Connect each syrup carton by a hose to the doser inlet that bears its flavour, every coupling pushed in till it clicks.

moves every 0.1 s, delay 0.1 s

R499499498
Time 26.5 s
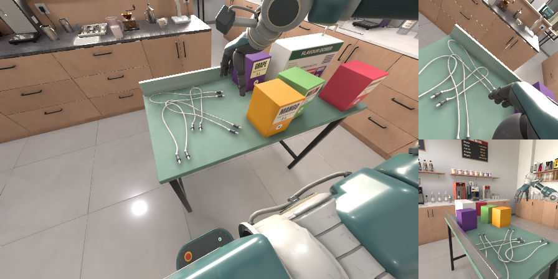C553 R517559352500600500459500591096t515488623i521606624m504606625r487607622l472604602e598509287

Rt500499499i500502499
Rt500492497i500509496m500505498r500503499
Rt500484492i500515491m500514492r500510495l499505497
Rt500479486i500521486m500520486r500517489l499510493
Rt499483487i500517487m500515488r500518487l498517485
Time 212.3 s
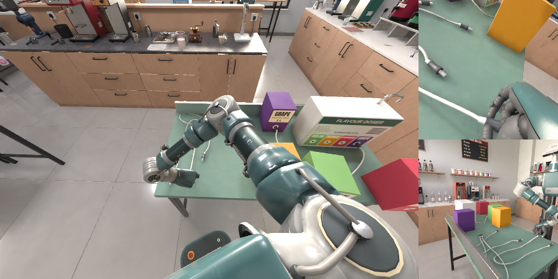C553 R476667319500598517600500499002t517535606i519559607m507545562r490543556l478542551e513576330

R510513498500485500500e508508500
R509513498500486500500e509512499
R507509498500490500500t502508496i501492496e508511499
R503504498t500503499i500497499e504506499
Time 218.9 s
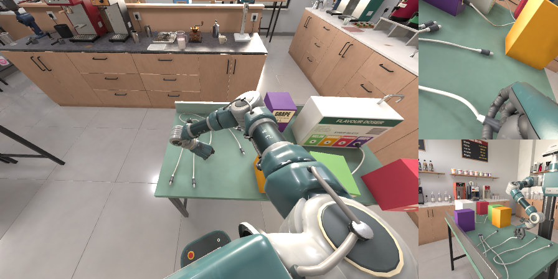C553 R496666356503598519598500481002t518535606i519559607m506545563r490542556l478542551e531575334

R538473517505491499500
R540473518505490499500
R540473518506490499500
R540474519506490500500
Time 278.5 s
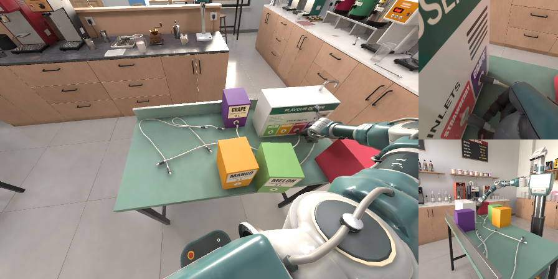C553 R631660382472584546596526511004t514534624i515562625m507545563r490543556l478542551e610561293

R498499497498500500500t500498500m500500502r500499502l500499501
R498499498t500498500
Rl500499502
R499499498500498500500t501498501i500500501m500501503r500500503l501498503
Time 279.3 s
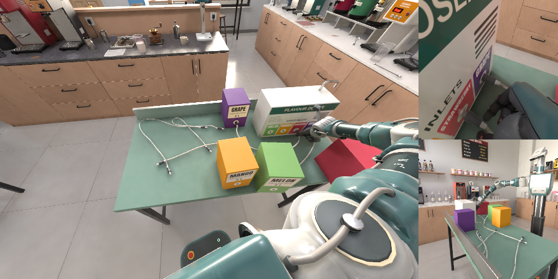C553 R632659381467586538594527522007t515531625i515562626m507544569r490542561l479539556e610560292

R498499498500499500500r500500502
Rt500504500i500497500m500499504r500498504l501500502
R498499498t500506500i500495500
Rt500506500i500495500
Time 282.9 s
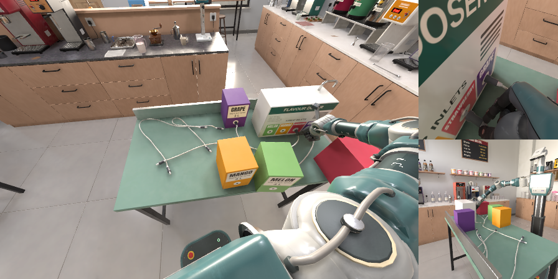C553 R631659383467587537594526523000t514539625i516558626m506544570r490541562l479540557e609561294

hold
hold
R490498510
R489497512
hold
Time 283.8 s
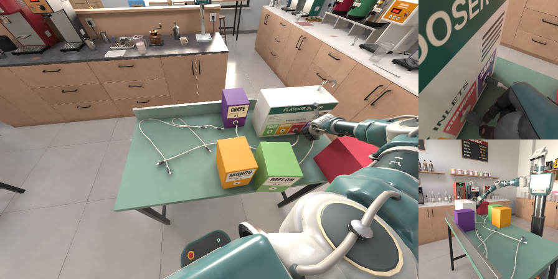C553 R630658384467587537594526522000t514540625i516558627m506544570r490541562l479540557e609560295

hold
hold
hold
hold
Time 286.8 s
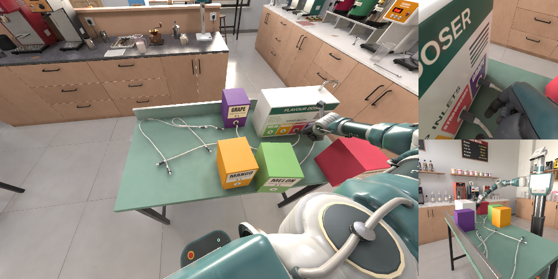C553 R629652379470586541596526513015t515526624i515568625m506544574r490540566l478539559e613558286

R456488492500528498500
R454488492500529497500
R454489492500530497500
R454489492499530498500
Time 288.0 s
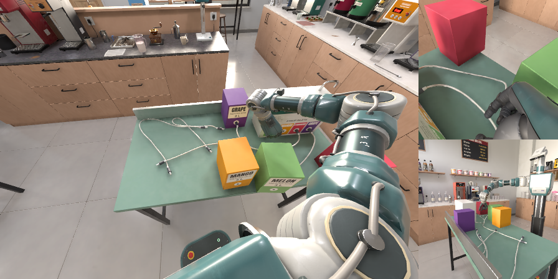C553 R580638370535587535545517412015t515526624i515568625m506544574r490540566l478539559e592560316

R463491496497530498500
R463491497497530498500
R463491497497529499500e469502518
R464491497498529499500e470498517
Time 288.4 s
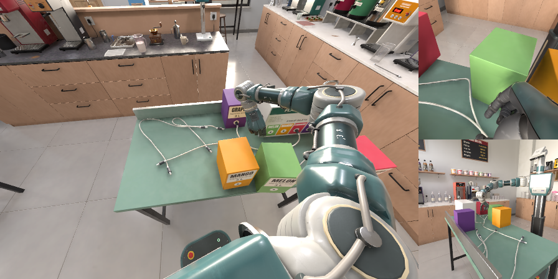C553 R565634369548587514505513401015t515526624i515568625m506544574r490540566l478539559e579563324

R465490498498529499500
R465490498498530500500
R466491497497530500500
R466491497497529500500
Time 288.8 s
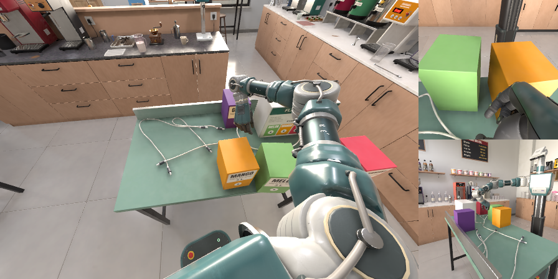C553 R550631367549586490463510407015t515526624i515568625m506544574r490540566l478539559e569563329

R465492496497529500500
R463496494498529500500
R462499493498529500500
R460503491498529500500
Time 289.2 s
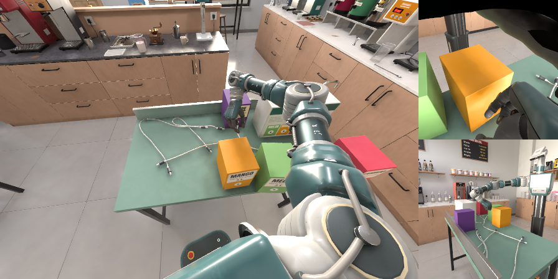C553 R535628365540585467429507430015t515526624i515568625m506544574r490540566l478539559e565565331

R458506489498530499500
R458508488498530499500
R458508488499530499500
R458508488499530500500
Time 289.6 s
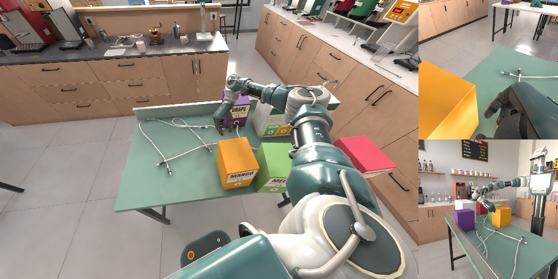C553 R518630361523584451406506466015t515526624i515568625m506544574r490540566l478539559e568568329

R458507488499530500500
R458508487498530501500
R458508487498530501500e513501493
R458509487499530501500
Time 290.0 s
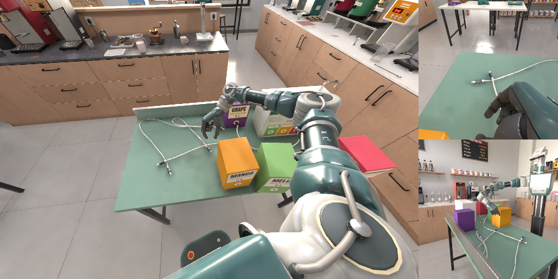C553 R499633357501582443400506507015t515526624i515568625m506544574r490540566l478539559e574569326

R458508487499530500500
R460509486499529501500
R463507487499526501500e499493502
R471506489500520501500e494485506
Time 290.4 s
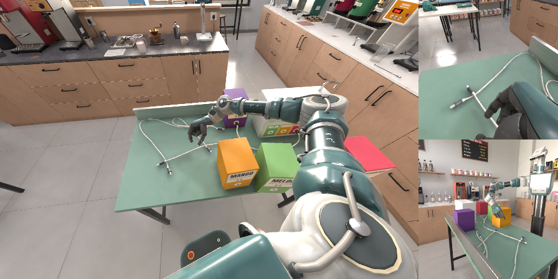C553 R481637352476580445412506547015t515526624i515568625m506544574r490540566l478539559e577569325

R479503492500513501500e489477509
R490502496500507501500e492483506
R497500498e497493502
Re502499499
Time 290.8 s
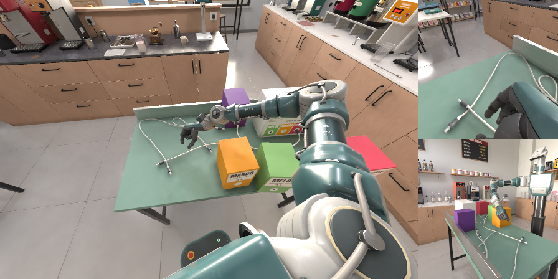C553 R472639350464579451424505565015t515526624i515568625m506544574r490540566l478539559e574561328

hold
hold
B500501500
B500506496
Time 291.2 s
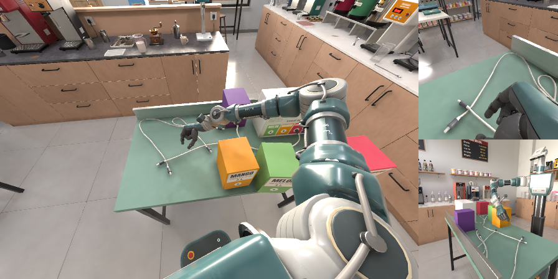C553 R472639350464579451424505565015t515526624i515568625m506544574r490540566l478539559e574561328

B501515489
B503527479
R497499497501500499500 B504539472
B505549465
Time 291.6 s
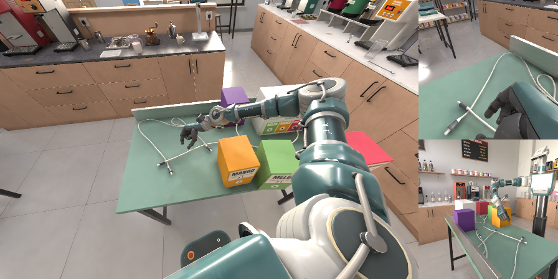C553 R471639350463579451424505565015t515526624i515568625m506544574r490540566l478539559e573561329

B506557459
R500500498500500500500 B507563454
R501500499 B508567451
B508568450
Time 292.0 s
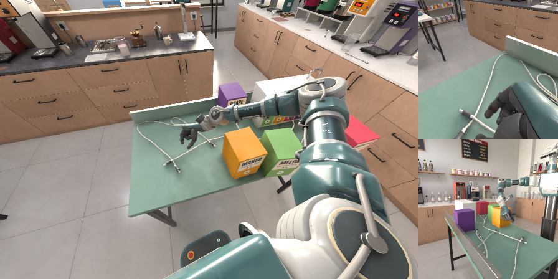C553 R472639350464580452424505565015t515526624i515568625m506544574r490540566l478539559e574560331

B509568449
B508567451
B508564453
B507558458
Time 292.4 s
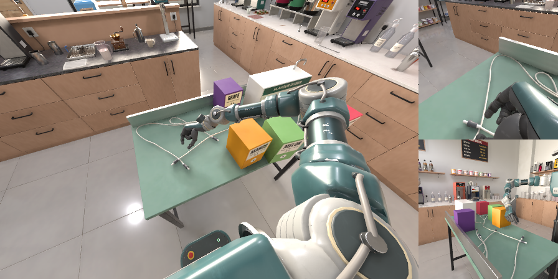C553 R472639350464580452424505565015t515526624i515568625m506544574r490540566l478539559e575560330

B506550463
B504541469
B503531476
B502520485
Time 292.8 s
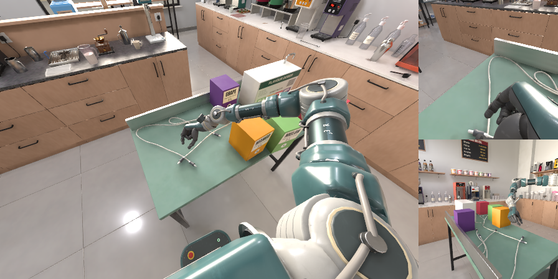C553 R473639350464580452424505565015t515526624i515568625m506544574r490540566l478539559e575561329

B500509494
hold
hold
hold
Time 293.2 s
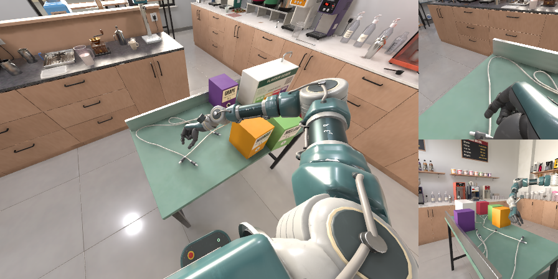C553 R473639350464580451424505565015t515526624i515568625m506544574r490540566l478539559e574561328

hold
hold
R499508498 B500500500
R500519499e494511502
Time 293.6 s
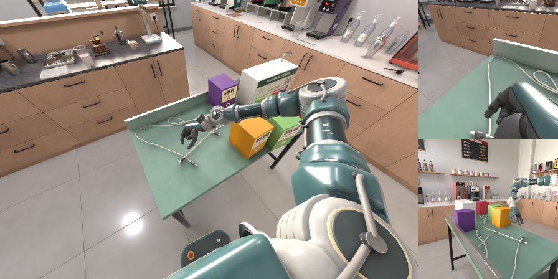C553 R472639350464580452424505565015t515526624i515568625m506544574r490540566l478539559e574560328

R500531500e490517503
R499537501e488521503
R499533501e492524500
R498522501
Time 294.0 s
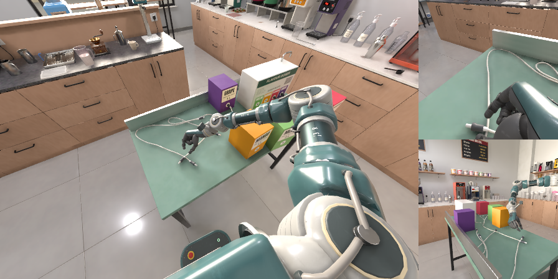C553 R472652350464580451424505565015t515526624i515568625m506544574r490540566l478539559e570566329

R499510500
R500503499
hold
hold
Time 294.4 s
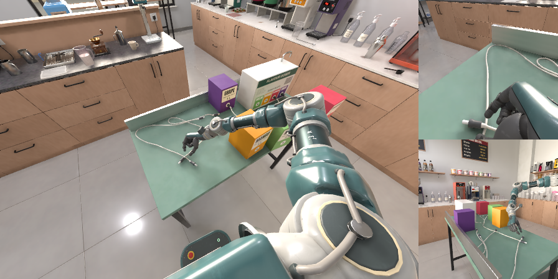C553 R472656351464580452424505565015t515526624i515568625m506544574r490540566l478539559e568571329

hold
hold
hold
R499499499
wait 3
R493506498500498500500i500501500
R486514497500496500500t501511498i501490498m500500499r500500499l500500499
R481522496500494500500t500502500i500499500m500500501r500499500l501500500
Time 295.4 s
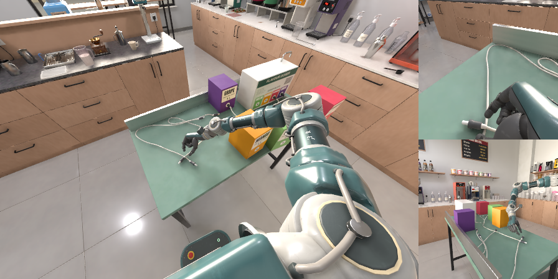C553 R470658351465580451423505563015t515526624i515568625m506544574r490540566l478539559e567572329

R482525495500494500500t501508498i501493498m500499500r500500499
R488524495t502520493i503481493m500500498r500500498l500500498
R495519496501499500500t500501500i500499500m499500500r500501500l500499500
R499512497t501508498i501493498m500500498r500500499l500500499
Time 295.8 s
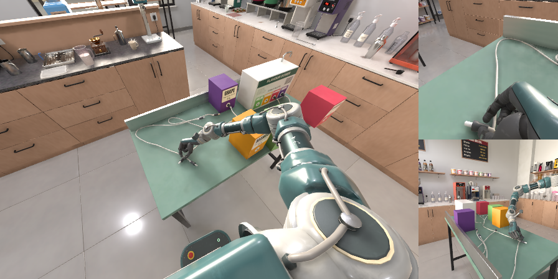C553 R465668350468580448419506558000t516541621i518554621m506543573r490540564l479539558e559581329

R501509497t498487504i497513504m500500502r500500502l500500502
R500506498500500499500t497486503i497512503
R500505498t496484504i497514504
Rt498494501i498507502
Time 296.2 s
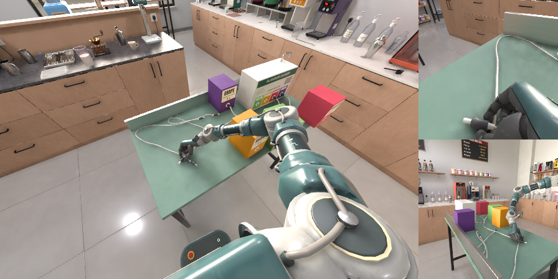C553 R465670350469580449419505558010t515528624i516563625m506544574r490540566l478539560e558584329

Rt500501500
Rt501507499i499503501
Ri499502500
Rt500505499i500498500
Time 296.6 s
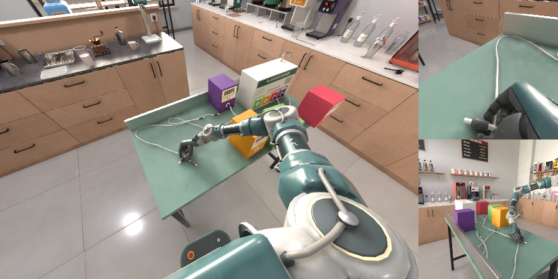C553 R465670350469580449419505558010t515528625i515564626m506544574r490540566l478539560e558584329

R500502498t500505500i500495500
Ri500496500
Rt500504500i501495500
Rt500501500i500498500
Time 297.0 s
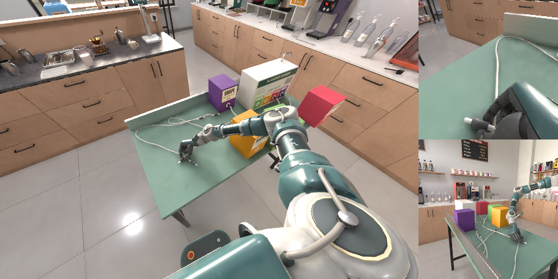C553 R464670350468580449419505558004t515533625i516561626m506544574r490540566l478539560e558584329

Rt500506498i501493498m500500499r500500499l501500499
Rt501512496i502488496m500500497r500500497l501500497
Rt501516494i502484494
Rm500500497r500500497
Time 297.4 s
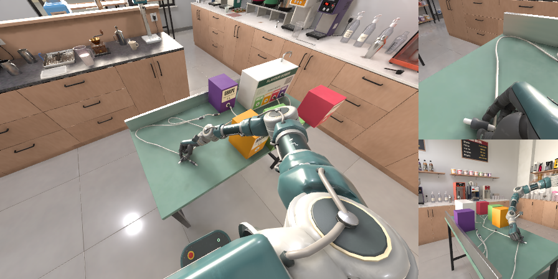C553 R465670350468580449419505558002t515534624i516559626m506544573r490540565l479539558e558584329

Rt501515495i502484494m500500497r500500497l501500497
Rt502515495m500500497r500500497
Rm500500497r500500497
Rm500500497r500500497l500500498
R501501498t502518494i503481493m500500497l500500498
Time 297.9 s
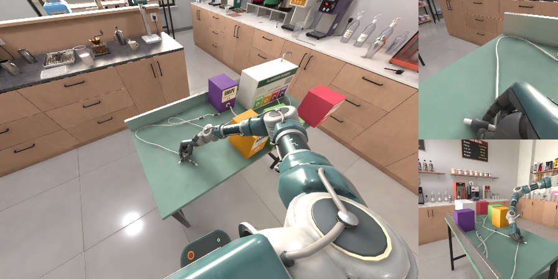C553 R465670350468580449419505558002t515534624i516559625m506544568r490540560l480539555e558584329

R501496499t504528488i506472487m500500497r500501498
R502490500t504529487i506471486m500500497r499501498l500501498
R503482501500497500500t504527489i505474488m500500497
R505480500500493499500t502519494i503482493r499501498
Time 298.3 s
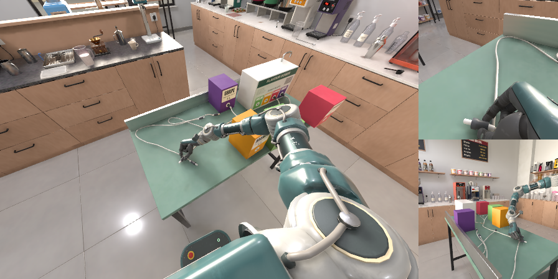C553 R465668350469580449419506558001t515535624i516558625m507544565r490541558l479540552e558582329

R507483496499487498500t502514496i502487495m500501498l500501499
R508488493499481498500r500501499
R509492491499478498500r500502499l500501499
R510495489499476498500
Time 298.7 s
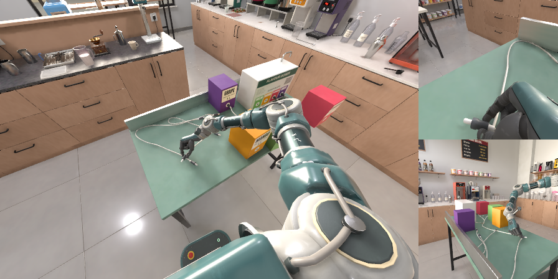C553 R469662349482580443408508540003t515534624i516558625m507545563r490542556l478541551e558578330

R511496488499475498500
R510496488500475497500
R510495488500476497500t502516494i503485494
R510495488500476497500
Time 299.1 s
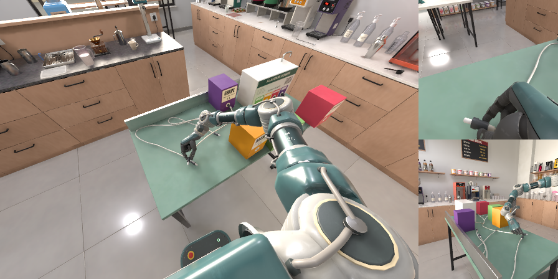C553 R474660344506580440401512506003t515534624i516558625m507545563r490543556l478542551e552578332

R511496487500475497500
R511496487501475497500t502519493i502482493
R511496490501476497500t503522491i503479491
R511496493501476497500t503525490i504476490
